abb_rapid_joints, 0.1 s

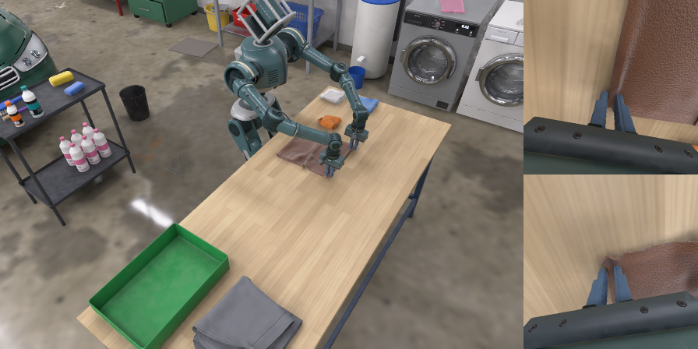R joints 81 26 -108 62 -85 69 -54, 557 -197 15, -4 1 -100, -100 0 4, 12. L joints 74 4 -94 46 85 -77 -48, 561 47 15, -6 -1 -100, -100 0 6, 13. Torso joints 412. Base. Camera 1149 -1467 1350, -45 56 -69, 80 59 -4
T_ROB_R: MoveAbsJ [81.1,26.0,-107.6,62.1,-85.1,69.2,-54.3], vmax, fine, tool0;
T_ROB_R: g_MoveTo 12.5;
T_ROB_L: MoveAbsJ [74.3,4.4,-94.4,45.8,85.2,-77.1,-47.5], vmax, fine, tool0;
T_ROB_L: g_MoveTo 12.6;
Set_torso [412.3];
Set_base [0.0,0.0,0.0];

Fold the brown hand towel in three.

T_ROB_R: MoveAbsJ [80.9,26.2,-107.7,62.2,-85.2,69.0,-54.2], vmax, fine, tool0;
T_ROB_R: g_MoveTo 6.8;
T_ROB_L: MoveAbsJ [74.1,4.3,-94.7,45.8,84.9,-77.1,-47.2], vmax, fine, tool0;
T_ROB_L: g_MoveTo 7.0;
Set_base [-0.1,0.2,0.0];
